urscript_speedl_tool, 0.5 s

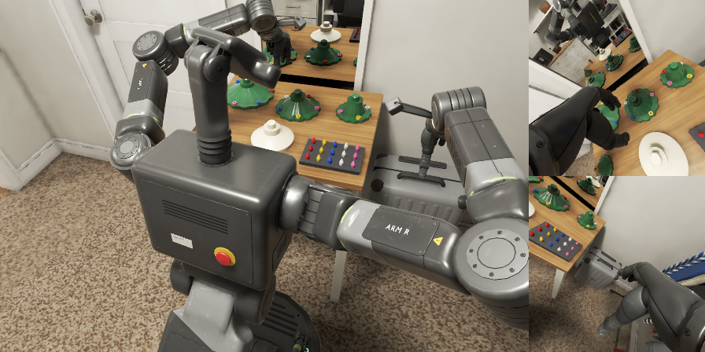R 327 559 606, 0 100 0, 41 0 91, 96, tips 15 -12 123, 21 106 124, 4 106 125, -13 107 122, -28 104 102. L 18 548 1049, 0 100 0, -35 0 -94, 53, tips 15 -13 124, 24 -80 125, 6 -83 125, -10 -40 66, -22 -39 60. Base. Camera 1596, -5 70 71, 100 7 0

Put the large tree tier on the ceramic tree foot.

speedl(in_tool([0.000, 0.000, 0.000, 0.00, 0.00, 0.00]), a=5) # right
rq_move(0) # right
set_thumb([0.000, 0.000, 0.000]) # right
set_index([0.000, 0.000, 0.000]) # right
set_middle([0.000, 0.000, 0.000]) # right
set_ring([0.000, 0.000, 0.000]) # right
set_little([0.000, 0.000, 0.000]) # right
speedl(in_tool([-0.171, -0.141, 0.086, 0.00, 0.01, -0.10]), a=5) # left
rq_move(116) # left
set_thumb([0.000, 0.018, 0.001]) # left
set_index([0.000, -0.011, 0.001]) # left
set_middle([0.001, -0.004, 0.003]) # left
set_ring([0.000, 0.001, 0.003]) # left
set_little([0.000, 0.000, 0.002]) # left
set_base([0.000, 0.000, 0.000])
